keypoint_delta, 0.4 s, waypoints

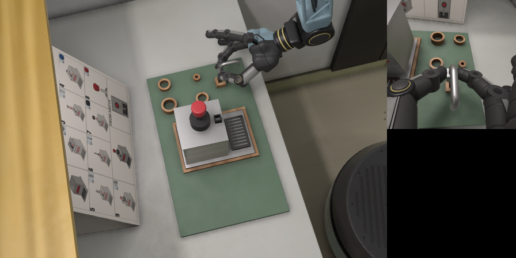R -1 1211 731, -83 55 -10, -15 -5 99, 10, tips 0 -18 174, 30 104 172, 0 15 176, -30 105 172. Camera 1307, -6 91 41, 100 7 0

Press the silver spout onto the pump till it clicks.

R495431429498500510501501490t500528486i500493503m500458475r500491504
